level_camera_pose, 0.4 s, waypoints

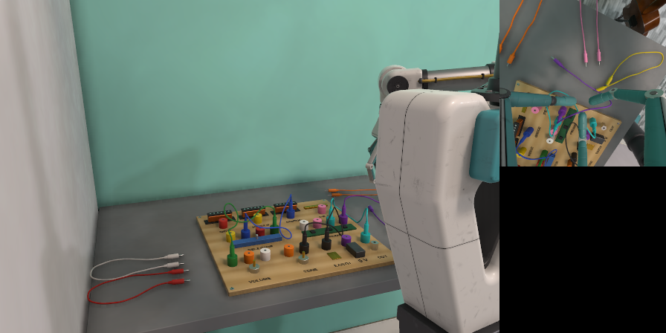R 362 405 1019, 0 100 0, 19 0 -98, 25, tips 0 -19 167, 16 9 168, -16 9 168. Base. Camera 516, 0 31 95, 100 1 0
R590601505500600500519500402025t500500500i500500500m500500500 B500500500

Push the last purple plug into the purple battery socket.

R591601513500600500463500407025i501500500m500501500
